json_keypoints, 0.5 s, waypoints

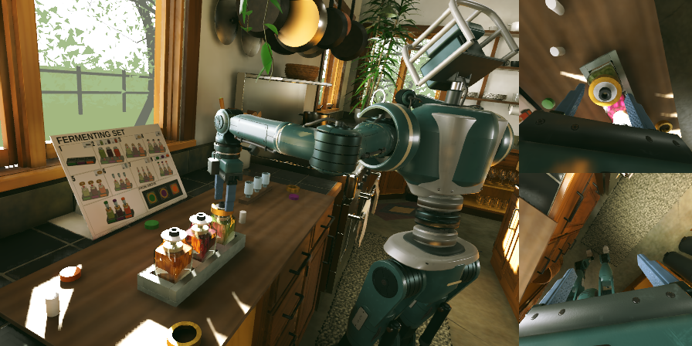R 364 -202 254, 0 0 -100, 0 -100 0, 110. L 175 597 155, 0 0 -100, -100 0 0, 72. Base. Camera -576 888 476, 85 -44 -28, -43 -90 11
{"right": {"points": [364.2, -201.8, 373.8, 364.2, -136.8, 253.9, 364.1, -266.8, 253.8]}, "left": {"points": [175.0, 597.6, 275.3, 129.2, 597.0, 155.3, 221.2, 597.5, 155.4]}, "base": [0.0, 0.0, 0.000]}

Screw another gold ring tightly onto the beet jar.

{"right": {"points": [364.2, -202.1, 374.1, 364.2, -137.1, 254.1, 364.1, -267.1, 254.0]}, "left": {"points": [249.9, 508.0, 286.1, 200.1, 495.2, 166.3, 299.0, 520.3, 165.9]}, "base": [0.1, -0.2, 0.000]}
